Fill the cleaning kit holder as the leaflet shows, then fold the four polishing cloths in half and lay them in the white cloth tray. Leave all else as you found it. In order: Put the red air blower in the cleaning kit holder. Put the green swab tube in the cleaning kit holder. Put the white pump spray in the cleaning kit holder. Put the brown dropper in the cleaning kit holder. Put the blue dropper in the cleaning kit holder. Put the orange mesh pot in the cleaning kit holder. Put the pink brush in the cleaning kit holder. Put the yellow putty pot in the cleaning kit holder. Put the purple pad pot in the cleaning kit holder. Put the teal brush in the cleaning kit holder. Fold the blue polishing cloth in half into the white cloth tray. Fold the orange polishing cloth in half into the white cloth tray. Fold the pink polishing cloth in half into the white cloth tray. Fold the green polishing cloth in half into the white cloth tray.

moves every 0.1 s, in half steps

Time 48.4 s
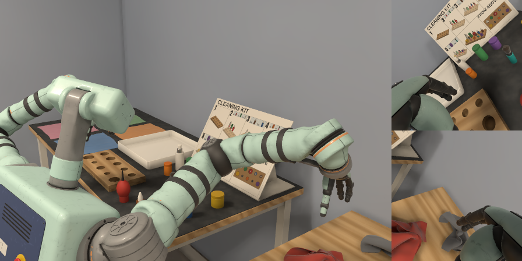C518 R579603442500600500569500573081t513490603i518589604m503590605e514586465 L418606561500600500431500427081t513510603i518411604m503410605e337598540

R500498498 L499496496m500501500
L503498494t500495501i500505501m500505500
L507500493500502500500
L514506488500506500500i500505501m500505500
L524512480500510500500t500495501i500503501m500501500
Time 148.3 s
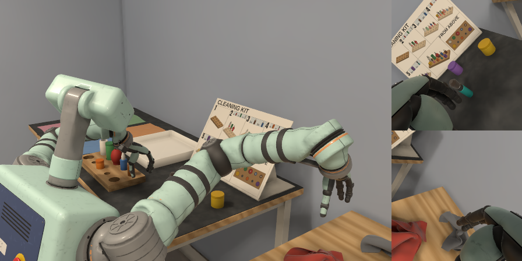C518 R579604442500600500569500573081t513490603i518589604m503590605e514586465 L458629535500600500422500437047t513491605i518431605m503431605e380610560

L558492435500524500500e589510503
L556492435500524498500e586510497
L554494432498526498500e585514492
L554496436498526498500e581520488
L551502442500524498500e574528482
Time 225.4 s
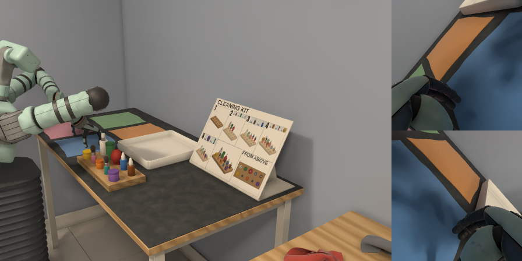C518 R381654667500600500584500553049t513508605i517570606m504570605e407583600 L355654708500600500416500446050t513492605i518430605m503430605e289588751

R498518498 L498518498
R498510498 L498508498
R498504498 L498502498
hold
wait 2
R498500500 L498498498
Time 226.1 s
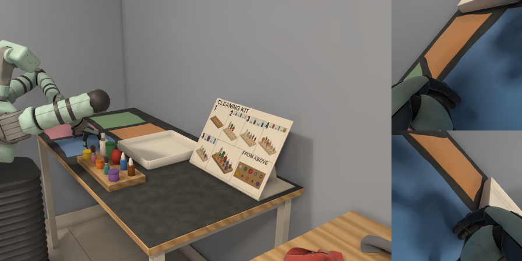C518 R381657666500600500584500554049t513508605i517570606m504570605e407586601 L354657708500600500416500446050t513492605i518430605m503430605e289591751

R498502500 L498500498
R498502498 L498500500
R498502498
R498502498 L498498498
R498502498 L498500498
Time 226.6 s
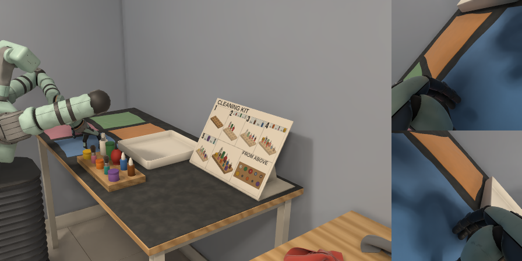C518 R381658666500600500584500554049t513508605i517570606m504570605e407587602 L354657708500600500416500446050t513492605i518430605m503430605e289591751

R498502500
R498504500 L500500498
hold
L498500500
hold
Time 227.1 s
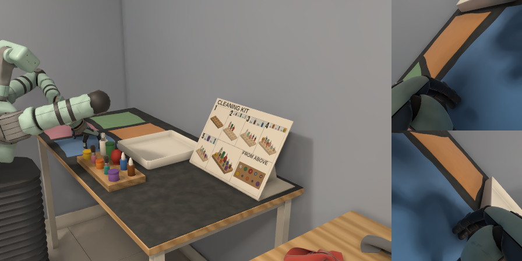C518 R381659667500600500584500554049t513508605i517570605m503570605e407587602 L354658708500600500416500446050t513492605i518430605m503430605e290592751

Ri501501500m500501501
R498504498
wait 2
L500498498
L500500498
Rm500502501
R498502498
L500500498
hold
R500504498 L498500498
L498502498
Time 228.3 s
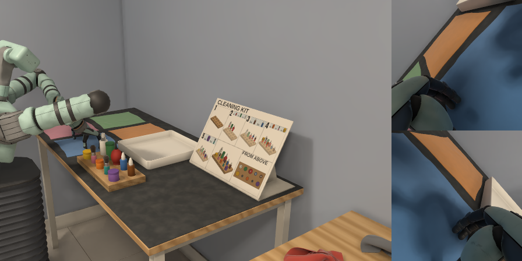C518 R381658667500600500584499554050t513508605i518571605m503570605e407587602 L354659708500600500416500446050t513492605i518430605m503430605e290592751

hold
hold
Rt500505500i499495500m500495500 Lt500495500i500506500m500505500
hold
hold
Ri500495500m500495500 Li500505500m501500500
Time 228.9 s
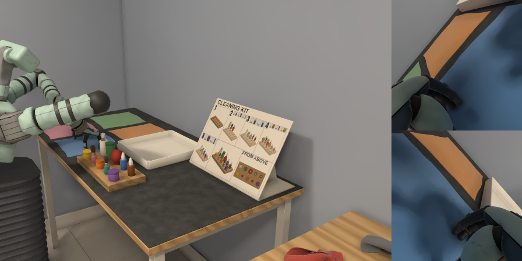C518 R381658667500600500584499554047t513509605i517567606m503569605e407587602 L354659708500600500416500446046t512491605i517435605m503430605e290592751

Ri500495500m500499500 L498500500i500505500
Rt500500499i500495500 Lt501500500
R496504497i500494500 Lt500501500i500504500
Rt500499500 L500502498i500505500
Rt500502500i500498499
Rt501515499i500490498m500495499 Li500505500
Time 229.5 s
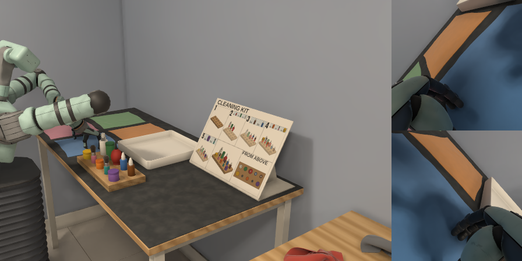C518 R381658667501600501585499553046t513509604i517566606m503568605e407587602 L355659708500600500416500446044t512491605i517440606m504430605e290592751

Rt502528495i500482496m500491498 Li500506500
Rt503535490i500478494m500487497 Lt500494500i500505499m499502500
Rt503532489i500483494m500488497 L496502497t501480497i500513496m499507499
Rt502519492i499487496m500488498 Lt502468492i500521493m500511498
R498500498m500490499 Lt503465490i499522492m500512498
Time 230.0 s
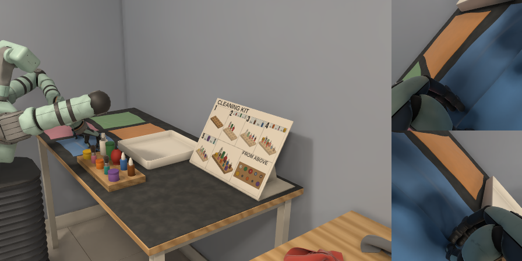C518 R381659667500600500584500554002t514536599i518548602m503555602e407587602 L354659708500600500416500446021t513477603i517452603m503436604e290592751

R498500498t502514494i499487496m500493500 Lt503475490i499516494m500512498
R498502498t503516492i500485494m500494499 Lt502483492i499513495m500510498
Rt503518492i500484494m501493499 L500498498t503482492i501515495m500508499
Rt503518491i500483493m501493498 L500500498t503481491i500516494m500506499
Rt503519491i499482493 Lt503481491i497517492m500505499
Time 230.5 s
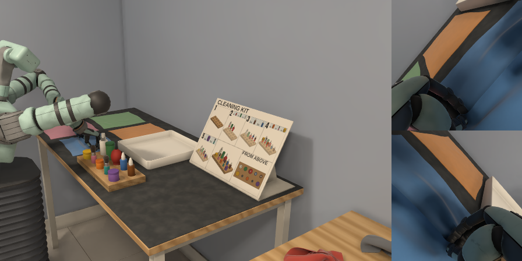C518 R381659666500600500584500554000t513537600i518546603m504548603e407587602 L355659708500600500416500446000t512465601i518457603m503451602e290592751

Rt503519490i498482492m500493498 L498502500t504480490i498519491m500505499
Rt504520490i499481492 Lt505479490i498520491m500505500
R501504496t505521489i500480490m500493497 Lt505478489i498521490
Rm500493497 Lt505477489i498522490m501505499
Rt504522488i498480490 Lt505475488i497522489m501505498
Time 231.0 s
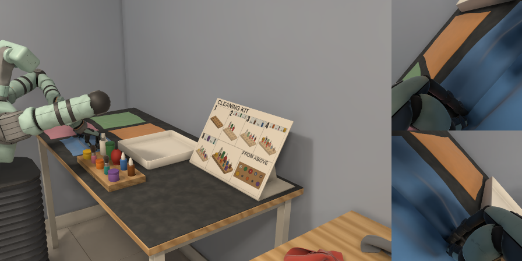C518 R381659667500600501584500554000t512537601i517545604m504547603e407587602 L355659708500600500416500446000t511466602i518459605m503455603e290592751

Lt506474487i497522488m500506498
Lt506473486i497523487m500507497
Rm500492497 L496502499t506472485
Ri498480490 Li496523486
R496504497t505522488 Lm500507497
Rt505523488m501492496
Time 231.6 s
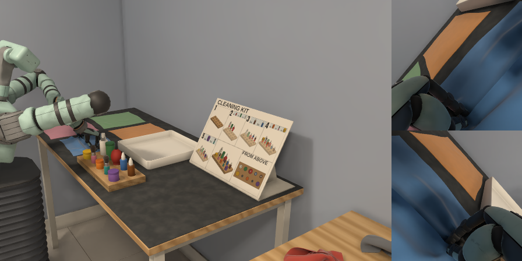C518 R381659667500600501584500554000t512537601i518544605m503546604e407587602 L355659708500600500416500446000t511466603i518460605m503456603e290592751

R496504497i498479489
Rt505524487m501491496 L498504500t506472485
hold
hold
R498504498 L498502500
hold
hold
L498504500
hold
hold
L498502500
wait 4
R498500498 L498500500
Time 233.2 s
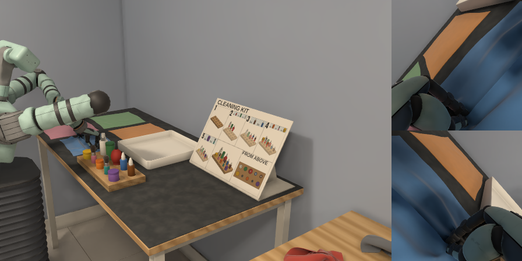C518 R381659667500600500584500554000t512538602i518545605m505546604e407587602 L354659708500600500416500446000t511465603i518460605m502456603e290592751

R498498498 L498496500
R498490498 L498490500
R496480497 L498482500
R498472498i498478488m499491495 L498472500
R498470498 L498468498
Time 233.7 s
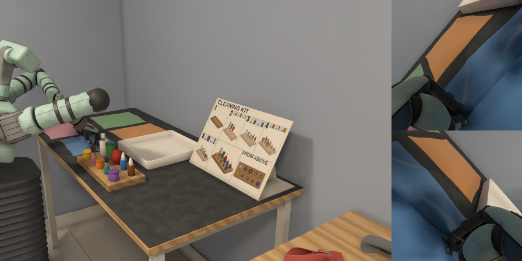C518 R381654667500600500584500554000t512538602i518544605m503545604e407584601 L354654708500600500416500446000t511465603i518460605m503457603e289590751

R498470498 L498468498
R500470498t505525486 L498468500
R500474498 L498472500
R498476500 L498478498
R498484498 L498484498
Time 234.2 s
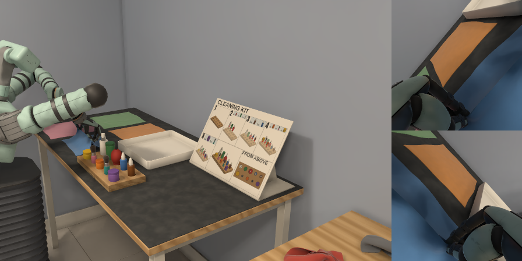C518 R381648667500600500584500554000t512538602i518544605m502544603e406579599 L354648708500600500416500446000t511465603i518460605m503457603e287585750

R498490498 L500490500
Ri498477488 L500494500
hold
Rm502492496
hold
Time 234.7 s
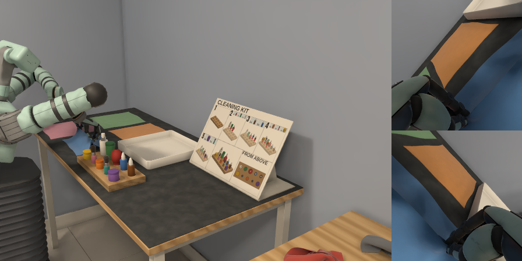C518 R381647667500600500584500554000t512538602i518544605m503544604e405579599 L355647708500600500416500446000t511465603i518460605m503457603e287585750

hold
R500494498 L498494498
R500488498 L498490498
R498480498 L498482500
R498474498 L498474500
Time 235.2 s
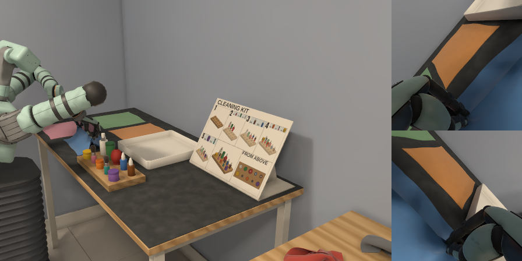C518 R381644667500600500584500554000t512538602i518543605m504544604e405577598 L355644708500600500416500446000t511465603i518460605m503457603e286584750

R498464498 L498466498
R498456498 L498460498
R500452498500500498500 L498454498
R500448498 L498450498
R498448498 L498448498
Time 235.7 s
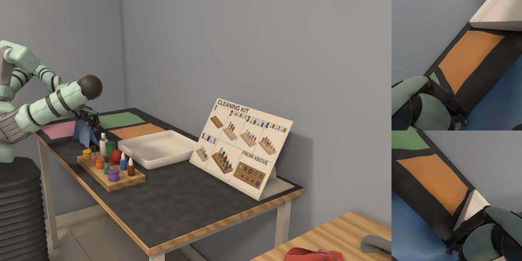C518 R381632667501600500584499554000t512538602i518543605m504544604e403571594 L355633708500600500416500446000t511465603i518460605m503457603e283578749

R500448498 L498448498
R506448501 L502450500
R513452504 L510452504
R525460510500498500500 L519456509500498500500
R532466516 L528462513
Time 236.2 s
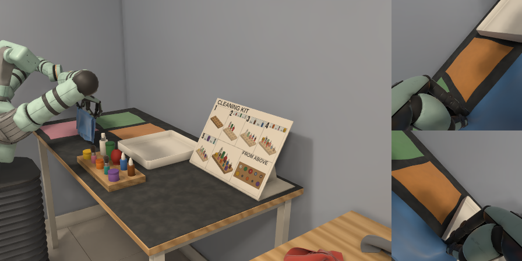C518 R385620669500600500584500554000t512538602i518543605m504544604e400566590 L358620709500600500416500446000t511465603i518460605m503457603e281573747

R539476519500498500500 L534472516500498500500
R541482519500496500500 L537480519502496500500
R541484519 L539482521502496498500
R543484520502498498500 L539484521500496498500
R539486519500496498500 L537486519
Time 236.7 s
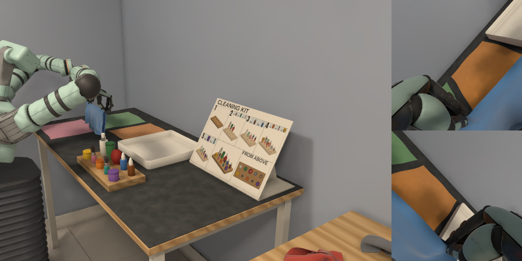C518 R397615675500600500582500557000t512538602i518543605m504544604e402569590 L369615715499600500418499443000t511465603i518460605m503457603e287572745

R536488516 L534486516500498498500
R530490515 L526488515
R522490512502498498500 L518492511502498498500
R515492507 L513494506
R510496502 L508494503
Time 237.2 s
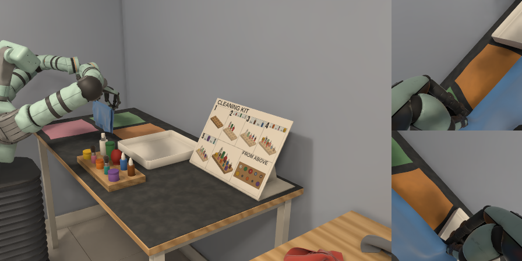C518 R404613678500600500581500558000t512538602i518543605m504544604e403571591 L375613718500600500419500442000t511465603i518460605m503457603e292573744

R504498501500500500500
hold
hold
hold
hold
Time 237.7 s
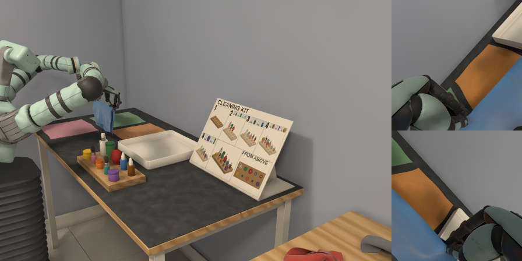C518 R404613679500600500581500558000t512538602i518543605m504544604e403571592 L375613718500600500419500442000t511465603i518460605m503457603e292573744

hold
hold
hold
hold
hold
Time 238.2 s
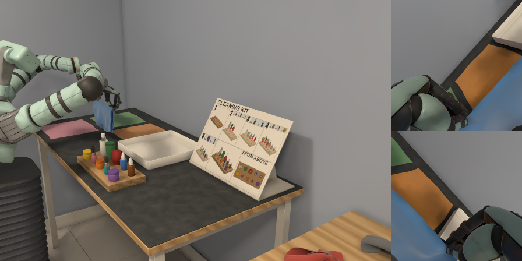C518 R404613679500600500581500558000t512538602i518543605m504544604e403571592 L375613718500600500419500442000t511465603i518460605m503457603e292573744

hold
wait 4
B500498500
B500491500
B499479500
B499467500
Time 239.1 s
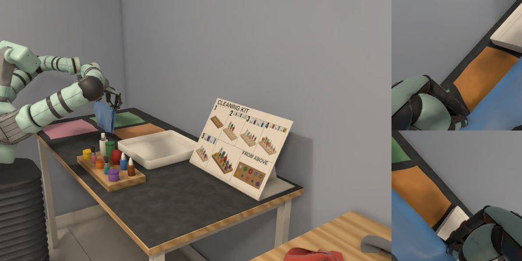C518 R407613674501600499581500558000t512538602i518543605m504544604e406571588 L378614714501600500419500442000t511465603i518460605m503457603e294573740

B499457500
B499448500
B499442500
B499438500
B498438500
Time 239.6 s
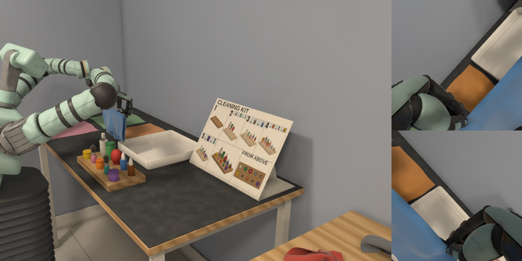C518 R425613648500600500581500558000t512538602i518543605m504544604e422571564 L396613688500600500419500442000t511465603i518460605m503457603e311573716

B498439500
R496496497 B499443500
B499451500
B499460499
B499470500
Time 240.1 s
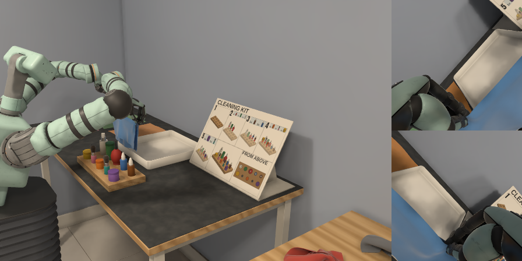C518 R441613624500600500581500558000t512538602i518543605m504544604e438571539 L412613664500600501419500442000t511465603i518460605m503457603e327573692

B499482500
hold
hold
hold
hold
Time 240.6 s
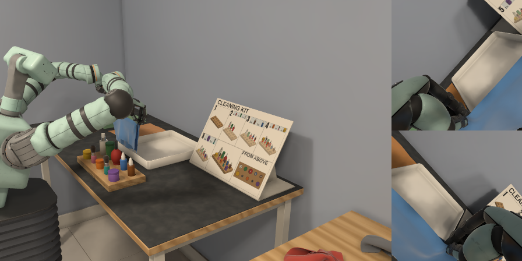C518 R441613623500600500581500558000t512538602i518543605m504544604e441571536 L413613663500600500419500442000t511465603i518460605m503457603e329573688

hold
hold
hold
hold
hold
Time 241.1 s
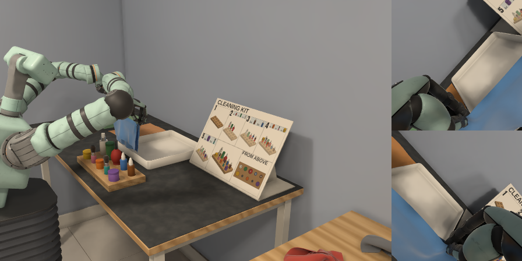C518 R442613623500600500581500558000t512538602i518543605m504544604e441571535 L413613662500600500419500442000t511465603i518460605m503457603e329573688

hold
hold
hold
hold
hold
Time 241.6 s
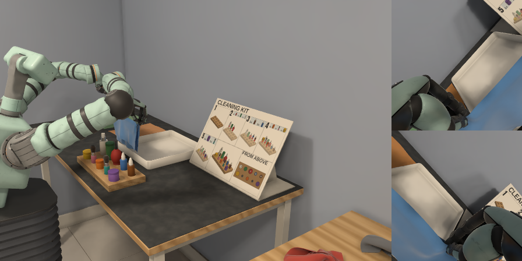C518 R442613623500600500581500558000t512538602i518543605m504544604e441571536 L413613662500600500419500442000t511465603i518460605m503457603e329573688

hold
hold
hold
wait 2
R497500495 L497500495
R495502493 L495502493
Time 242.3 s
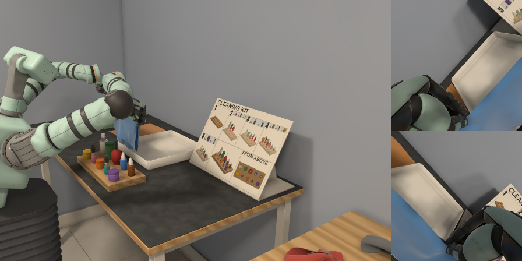C518 R441613622500600500581500558000t512538602i518543605m504544604e441571535 L413614662500600500419500442000t511465603i518460605m503457603e329573688

R492508490 L492508490
R490514488 L488514488
R488522486 L486522487
R490528488 L488528488498498500500
R495532493 L495532495
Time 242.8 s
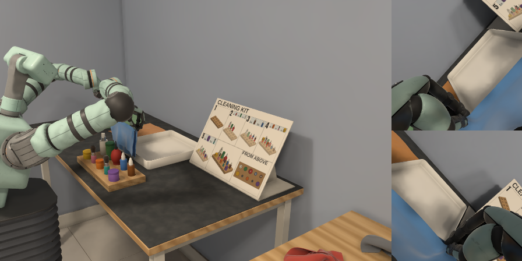C518 R439619620500600500581500558000t512538602i518543605m504544604e442573534 L410619659501600500419501441000t511465603i518460605m503457603e329574689

R504534501 L504534501
R515528509498498502500 L514528511500500502500
R522520516 L521520518
R527514519500500502500t505525485 L525514519500500502500
R531508520499500504500 L529510521497500504500
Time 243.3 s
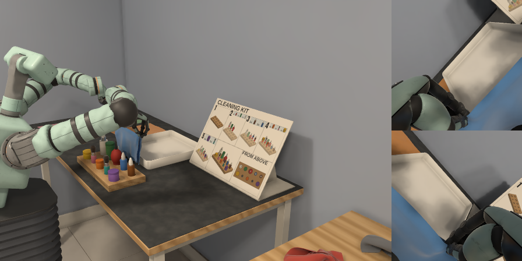C518 R444627623499600499581502559000t512538602i518543605m504544604e444578536 L415627663499600499419498441000t511465603i518460605m503457603e333579689

R531506522 L531506522
R531506522498500502500 L531506522500500502500
R529510521498500502500 L528508523500500502500
R529512519500500502500 L529512521498500502500
R527514519500500502500 L527516519498500502500
